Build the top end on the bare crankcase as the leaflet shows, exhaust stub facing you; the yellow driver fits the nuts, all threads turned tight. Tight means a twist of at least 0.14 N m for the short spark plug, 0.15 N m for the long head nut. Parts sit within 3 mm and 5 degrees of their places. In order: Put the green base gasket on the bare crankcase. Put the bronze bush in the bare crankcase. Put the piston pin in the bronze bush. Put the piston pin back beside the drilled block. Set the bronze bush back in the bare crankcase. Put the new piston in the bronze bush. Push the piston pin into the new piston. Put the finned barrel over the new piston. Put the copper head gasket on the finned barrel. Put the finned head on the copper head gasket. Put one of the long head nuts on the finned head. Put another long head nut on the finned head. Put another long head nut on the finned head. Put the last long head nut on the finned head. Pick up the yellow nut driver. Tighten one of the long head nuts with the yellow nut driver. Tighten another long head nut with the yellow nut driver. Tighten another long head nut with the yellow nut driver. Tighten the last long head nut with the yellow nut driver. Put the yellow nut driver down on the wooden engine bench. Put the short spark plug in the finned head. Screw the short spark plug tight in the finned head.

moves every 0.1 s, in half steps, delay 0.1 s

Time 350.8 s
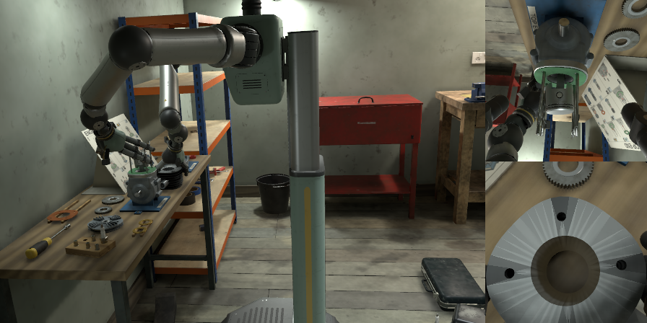C516 R420636695469582548584499555121t500430645i523569647m500568647r477568647e431519704 L400594609509571570401500513099t500559645i523399631m500442647r477397629e441504510

Rt500503500i500496500m500495500r500495500
Rt500503500i500496500m500495500r500495500
Rt500503500i500496500m500501500r500495500
Rt500498500i500496500m500501500r500495500
Ri500496500r500495500
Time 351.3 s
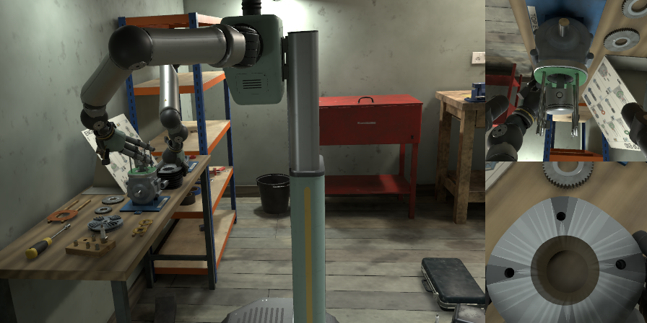C516 R420636695469582548584499555117t500431645i523561647m500565646r477560646e431519704 L400594609509571570401500513099t500559645i523399631m500442647r477397629e441504510

Rt500502500i500501500m500498500r500499500
Rt500515502i500495501m500492502r500494501
Rt500527503i500488502m500486503r500488502
Rt500532502i500483502m500482503r500482502
hold
Rt500531501i500483501m500481502r500481501
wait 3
R502492500
R502482500
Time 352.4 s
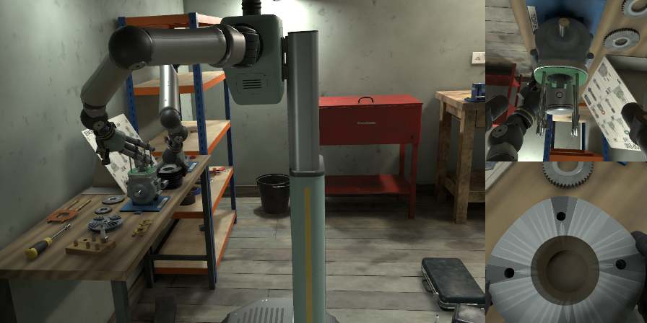C516 R420636695469582548584499555111t500435645i523559647m500563647r477559647e431519704 L400594609509571570401500513099t500559645i523399631m500442647r477397629e441504510

R502462500
R500436498500496502500
R502408484498480498500
R498394473497464495500
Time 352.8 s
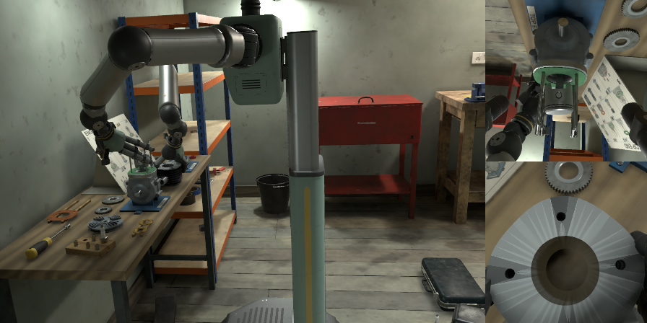C516 R420628695468583547582499557111t500435645i523559647m500563647r477558647e431509707 L399594610509571570401500513099t500559645i523399631m500442647r477397629e441504510

R495396466495456493500
R494402462493452492500
R492404461493448492500e530416550
R492404463493448492500e540418560
